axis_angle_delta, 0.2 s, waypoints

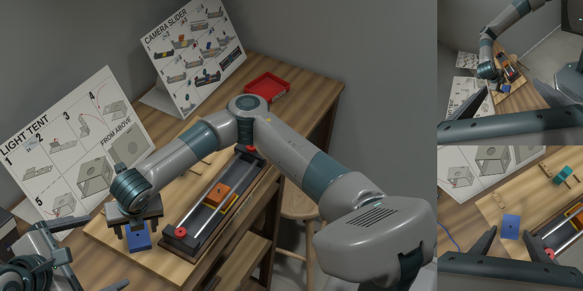R 628 -213 886, 21 -24 -95, -76 -65 0, 74. L 528 18 1153, -8 -78 -62, -81 41 -41, 128. Base. Camera 92 439 1983, 31 -65 -70, -90 -43 0

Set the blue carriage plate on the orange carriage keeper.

right position: 0.2 -0.4 -1.3; gripper: 7.1
left position: 0.0 0.0 0.0
base: 0.0 0.0 0.0
